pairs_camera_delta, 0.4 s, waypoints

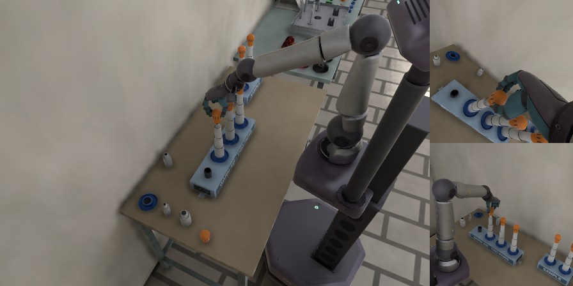R 6 -113 1142, 6 64 76, -94 -22 25, 29, tips 15 24 124, 25 67 126, 6 67 125, -10 42 56, -22 42 51. Base. Camera 1884, -6 -64 -77

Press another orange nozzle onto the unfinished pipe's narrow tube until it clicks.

position x=+0 y=+5 z=+3 rotation rx=+0.3 ry=-0.3 rz=-0.2 grip=-14 thumb thumb_x=+4 thumb_y=+35 thumb_z=-13 index index_x=-4 index_y=-19 index_z=-6 middle middle_x=+0 middle_y=-18 middle_z=-7 ring ring_x=+1 ring_y=-1 ring_z=+0 little little_x=+1 little_y=-1 little_z=+1 | base forward=+0 left=+0 turn_left=+0.0
